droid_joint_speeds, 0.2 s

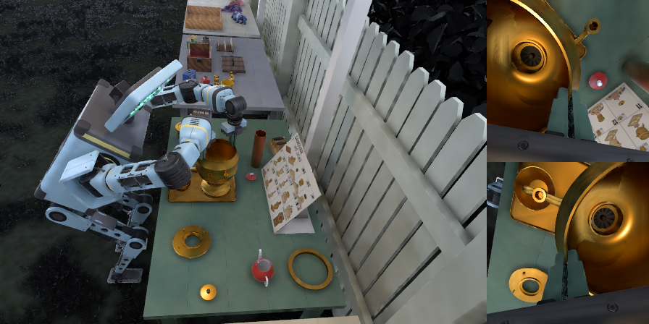R joints 152 22 -95 101 -65 90 -45, 465 -51 254, 1 1 -100, 83 55 1, 3. L joints 140 8 -87 61 101 -102 -2, 608 44 254, 0 0 -100, 83 55 0, 3. Torso joints 270. Base. Camera 468 -1080 1155, 13 73 -67, 99 -9 9

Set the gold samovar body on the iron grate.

[-0.02, 0.00, -0.01, 0.01, -0.03, -0.02, -0.01, 0.76, -0.02, -0.01, -0.01, -0.02, -0.01, 0.01, -0.02, 0.76, 0.000, 0.000, 0.000, 0.00]
